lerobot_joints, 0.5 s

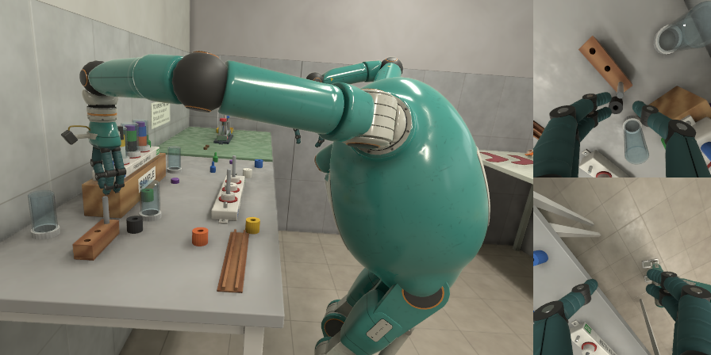R joints 80 126 -63 132 -69 76 37, 300 -419 153, 0 0 -100, -99 16 0, 68, tips 0 -43 146, 12 42 147, -12 41 147. L joints 106 66 -85 65 -78 86 -2, 611 340 128, 0 -1 -100, 92 -40 1, 29, tips 0 23 146, 12 -23 147, -12 -22 146. Torso joints 434. Base. Camera 43 936 386, 29 -92 -28, -95 -32 7
{"right_j1.pos": 79.9, "right_j2.pos": 126.4, "right_j3.pos": -63.5, "right_j4.pos": 132.1, "right_j5.pos": -69.1, "right_j6.pos": 75.6, "right_j7.pos": 37.0, "right_grip.pos": 54, "right_thumb_x.pos": 0.0, "right_thumb_y.pos": -42.9, "right_thumb_z.pos": 145.7, "right_index_x.pos": 11.5, "right_index_y.pos": 42.0, "right_index_z.pos": 146.8, "right_middle_x.pos": -11.5, "right_middle_y.pos": 41.4, "right_middle_z.pos": 146.7, "left_j1.pos": 106.5, "left_j2.pos": 65.6, "left_j3.pos": -84.6, "left_j4.pos": 65.1, "left_j5.pos": -77.6, "left_j6.pos": 86.4, "left_j7.pos": -1.5, "left_grip.pos": 23, "left_thumb_x.pos": 0.0, "left_thumb_y.pos": 23.2, "left_thumb_z.pos": 145.6, "left_index_x.pos": 11.5, "left_index_y.pos": -22.9, "left_index_z.pos": 146.6, "left_middle_x.pos": -11.5, "left_middle_y.pos": -22.2, "left_middle_z.pos": 146.4, "t1.pos": 433.8, "forward.pos": 0.0, "left.pos": 0.0, "turn_left.pos": 0.0}

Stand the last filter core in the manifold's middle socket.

{"right_j1.pos": 79.0, "right_j2.pos": 118.3, "right_j3.pos": -60.4, "right_j4.pos": 129.1, "right_j5.pos": -71.7, "right_j6.pos": 78.0, "right_j7.pos": 42.6, "right_grip.pos": 45, "right_thumb_x.pos": 0.0, "right_thumb_y.pos": -37.9, "right_thumb_z.pos": 145.6, "right_index_x.pos": 11.5, "right_index_y.pos": 37.0, "right_index_z.pos": 146.8, "right_middle_x.pos": -11.5, "right_middle_y.pos": 36.4, "right_middle_z.pos": 146.7, "left_j1.pos": 104.1, "left_j2.pos": 64.6, "left_j3.pos": -85.1, "left_j4.pos": 64.9, "left_j5.pos": -78.6, "left_j6.pos": 84.0, "left_j7.pos": -1.7, "left_grip.pos": 14, "left_thumb_x.pos": 0.0, "left_thumb_y.pos": 17.1, "left_thumb_z.pos": 145.6, "left_index_x.pos": 11.5, "left_index_y.pos": -17.9, "left_index_z.pos": 146.6, "left_middle_x.pos": -11.5, "left_middle_y.pos": -17.2, "left_middle_z.pos": 146.4, "t1.pos": 433.8, "forward.pos": 0.2, "left.pos": 0.1, "turn_left.pos": 0.0}
